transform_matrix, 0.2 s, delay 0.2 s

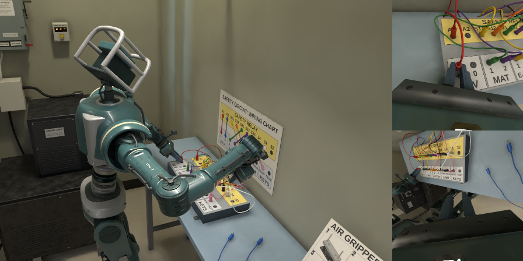R 385 -339 1146, 1 53 -85, 21 -83 -52, 21. L 399 210 920, 65 -22 -73, -33 -94 -1, 12. Base. Camera -130 -1184 1774, 37 83 -42, 92 -39 3
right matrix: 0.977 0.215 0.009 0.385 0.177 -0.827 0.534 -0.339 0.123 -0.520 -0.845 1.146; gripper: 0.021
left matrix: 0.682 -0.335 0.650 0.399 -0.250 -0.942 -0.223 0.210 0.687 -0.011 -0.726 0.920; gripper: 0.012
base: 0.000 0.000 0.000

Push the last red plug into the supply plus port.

right matrix: 0.977 0.214 0.008 0.387 0.177 -0.827 0.534 -0.339 0.121 -0.520 -0.846 1.146
left matrix: 0.694 -0.335 0.638 0.398 -0.253 -0.942 -0.219 0.210 0.674 -0.009 -0.738 0.922; gripper: 0.027
